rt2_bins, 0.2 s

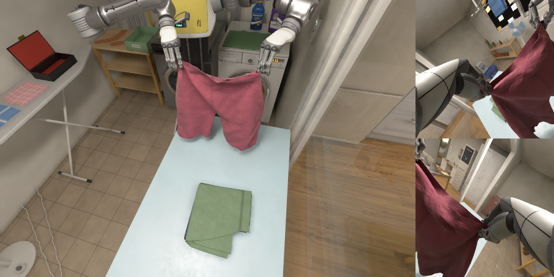R 580 0 512, 30 12 -95, 95 9 31, 0, tips 17 42 135, 26 55 136, 4 52 136, -12 51 131. L 664 329 540, 26 -20 -95, -67 67 -32, 0, tips 18 -49 134, 27 -58 137, 5 -48 132, -11 -51 131. Base. Camera 1324 158 986, -60 -4 -80, -2 100 -4

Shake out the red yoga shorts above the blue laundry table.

0 132 134 137 120 124 125 255 128 128 128 128 128 128 128 128 128 128 128 128 131 136 125 123 130 137 255 128 128 128 128 128 128 128 128 128 128 128 128 128 128 128
